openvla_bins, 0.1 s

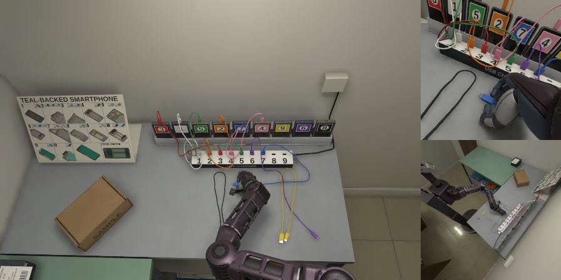R 106 177 1342, -29 47 84, 9 -86 51, 10, tips 15 24 90, 15 55 91, 6 37 62, -8 33 56, -18 32 50. Base. Camera 1240, -8 -52 -85

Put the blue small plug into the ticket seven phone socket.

128 128 128 128 128 128 12 128 128 128 128 128 128 128 128 128 128 128 128 128 128 128 128 128 128
